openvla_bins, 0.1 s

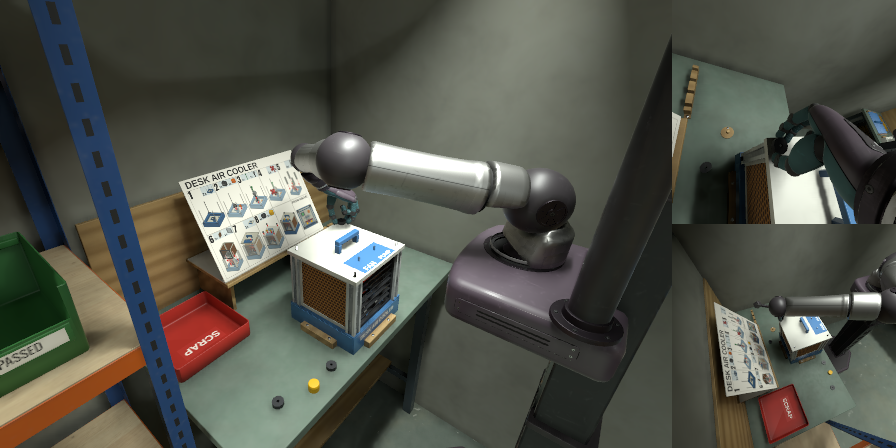R 17 -14 1090, -1 89 46, 94 -14 30, 23, tips 15 27 125, 24 64 126, 6 65 126, -10 40 66, -21 39 60. Base. Camera 735, 1 -89 -46

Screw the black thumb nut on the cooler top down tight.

128 128 128 128 163 147 14 129 134 126 128 125 127 128 125 127 128 128 126 128 128 126 128 128 128
